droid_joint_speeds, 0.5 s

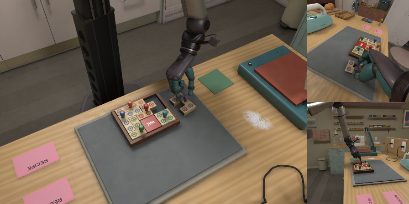R joints -1 70 10 94 85 -50 15, 571 -58 66, 43 -5 -90, -12 -99 0, 13, tips 15 27 125, 15 66 126, 6 44 74, -10 41 66, -22 39 59. Torso joints 908. Camera 968 -542 767, -49 42 -77, 65 76 0

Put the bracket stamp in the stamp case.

[0.00, 0.01, 0.00, -0.01, 0.00, 0.00, 0.01, 0.95, 0.000, 0.012, 0.000, 0.001, -0.012, 0.000, 0.000, 0.000, 0.000, 0.000, 0.000, 0.000, 0.000, 0.000, 0.000, 0.000]
